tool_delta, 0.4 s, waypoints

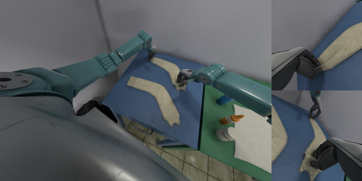R 285 468 354, 0 100 0, -3 0 100, 15, tips 15 30 125, 21 60 125, 4 61 125. L 117 470 597, 0 100 1, -54 1 -84, 6, tips 16 -39 122, 21 -58 124, 4 -62 124. Base. Camera 605, 0 84 53, 100 0 0

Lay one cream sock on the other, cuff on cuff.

R499506503500500500485t500510499i500492500m500492500 L500500502500500500495t500497499i500503499m500503500
